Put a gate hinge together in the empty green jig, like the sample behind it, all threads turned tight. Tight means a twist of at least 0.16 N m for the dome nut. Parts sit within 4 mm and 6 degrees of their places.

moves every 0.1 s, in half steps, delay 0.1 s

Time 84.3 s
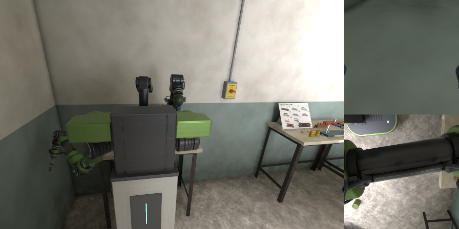C520 R516589486500600499483501599126t500425646i512574647m488574647e507614531 L285700512460588527510533406126t500575645i512426647m488426647e370671461

R504500498 L502498499
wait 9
R503498496 L502494499
R503492496e500494500 L502488499e501492502
R502482499e500486500 L502480499e501482502
R502472499e500476500 L503472496e500472500
R504464498e500468500 L503462496e500462500
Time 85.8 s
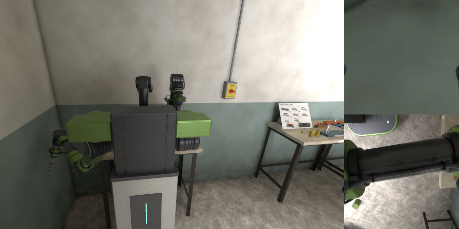C520 R516587486500600499483501599126t500425646i512574647m488574647e507612531 L285698512460588527510533406126t500575645i512426647m488426647e370670461

R503456496e500460500 L503454496e500454500
R503448496e500452500 L502444499e499446503
R504440498e500444500 L502438499e497442504
R504436498e500438500 L502432499e497442504
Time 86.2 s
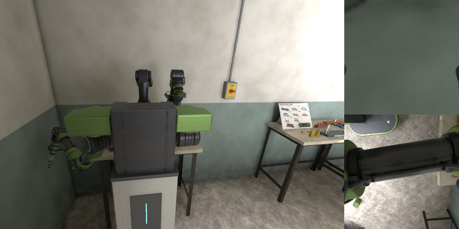C520 R516580486500600499483501599126t500425646i512574647m488574647e507605531 L286691511460588527510533406126t500575645i512426647m488426647e370663461

R504436498e501440502 L502434499e497444504
R504444498e500448500 L502442499e499446503
R504446498e500450500 L502444499e499446503
R504450498e500454500 L502448499e501446502
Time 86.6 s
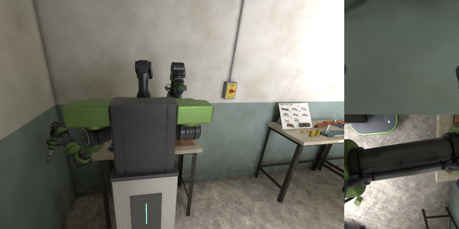C520 R516570486500600499483501599126t500425646i512574647m488574647e507594531 L285681512460588527510533406126t500575645i512426647m488426647e369654461

R504448498e500452500 L504446498e501446502
R503446496e500450500 L504444498e501446502
R503448496e500450500 L504446498e501446502
R503446496e500450500 L502444499e499446503
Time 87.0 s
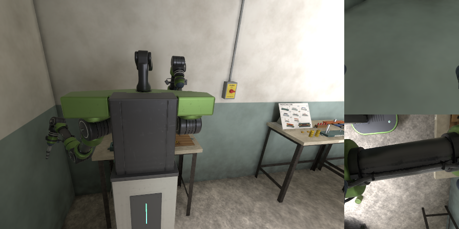C520 R516561486500600499483501599126t500425646i512574647m488574647e507586531 L286672512460588527510533406126t500575645i512426647m488426647e369645461

R502448499e500452500 L502446499e499446503
R502448499e500452500 L501446497e499446503
R504450498e500454500 L501446497e500446500
R504448498e500450500 L503444496e500446500
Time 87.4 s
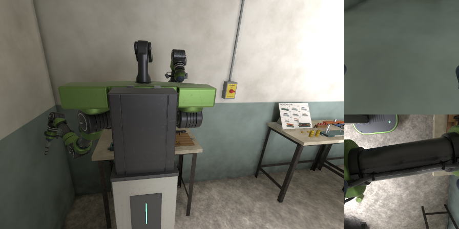C520 R516552486500600499483501599126t500425646i512574647m488574647e507577531 L285663512460588527510533406126t500575645i512426647m488426647e369636461

R504448498e500450500 L504444498e501446502
R504448498e500450500 L504446498e501446502
R503446496e500450500 L502444499e499446503
R503446496e500450500 L502446499e499446503
